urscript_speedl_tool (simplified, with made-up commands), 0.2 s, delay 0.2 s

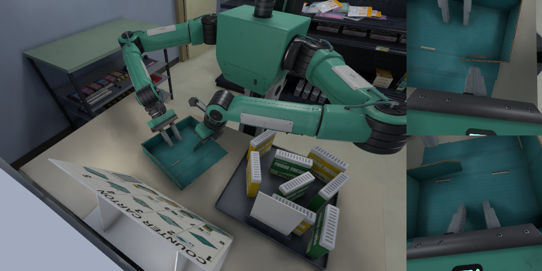R -121 599 560, 48 75 -46, -69 -1 -73, 34. L 1 544 515, -24 94 25, 73 0 68, 0. Base. Camera 617, 0 71 70, 100 1 0

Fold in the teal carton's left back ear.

right: speedl(in_tool([0.000, 0.000, 0.000, 0.00, 0.00, 0.00]), a=5)
right: rq_move(176)
left: speedl(in_tool([-0.021, -0.263, -0.004, 0.00, 0.00, 0.00]), a=5)
left: rq_move(255)
set_base([0.000, 0.000, 0.00])
